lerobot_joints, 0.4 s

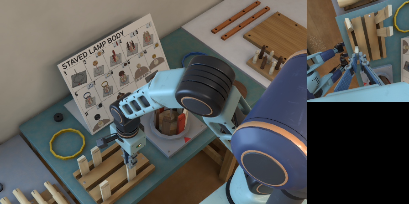R joints -58 26 -34 126 26 35 92, 367 181 930, 0 0 -100, 100 7 0, 9. Torso joints 394. Base. Camera -162 518 2028, 48 -39 -78, -62 -78 1
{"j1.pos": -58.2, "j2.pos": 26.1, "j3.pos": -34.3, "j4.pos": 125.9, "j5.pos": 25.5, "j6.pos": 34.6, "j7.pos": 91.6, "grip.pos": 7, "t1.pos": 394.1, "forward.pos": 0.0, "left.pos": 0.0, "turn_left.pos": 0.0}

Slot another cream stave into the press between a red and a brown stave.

{"j1.pos": -58.1, "j2.pos": 20.0, "j3.pos": -36.1, "j4.pos": 124.3, "j5.pos": 18.2, "j6.pos": 40.6, "j7.pos": 85.5, "grip.pos": 0, "t1.pos": 394.1, "forward.pos": 0.0, "left.pos": 0.0, "turn_left.pos": 0.0}
